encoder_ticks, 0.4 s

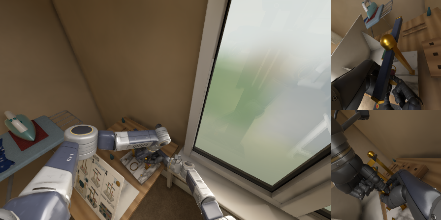R joints -22 24 5 37 104 -53 -37, 493 146 870, -27 96 -12, 96 27 0, 8, tips 15 31 124, 15 63 125, 6 44 70, -10 40 62, -21 40 55. L joints 15 71 -107 69 61 -98 153, 493 150 876, 0 -7 -100, 2 -100 6, 9, tips 16 -30 124, 15 -64 125, 7 -45 63, -10 -43 56, -22 -42 51. Torso joints 672. Base. Head 4 39. Camera 121 7 1544, 77 6 -64, 7 -100 0
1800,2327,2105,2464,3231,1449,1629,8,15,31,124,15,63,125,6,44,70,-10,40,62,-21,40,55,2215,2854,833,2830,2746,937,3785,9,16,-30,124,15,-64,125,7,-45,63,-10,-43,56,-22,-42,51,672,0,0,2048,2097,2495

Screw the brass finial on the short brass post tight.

1693,2225,2162,2596,3359,1621,1571,0,17,45,119,18,47,120,6,44,65,-10,41,57,-21,39,53,2239,2872,790,2895,2705,986,3702,0,19,-65,108,22,-30,108,7,-45,63,-10,-43,56,-21,-42,51,672,0,0,2048,2097,2495
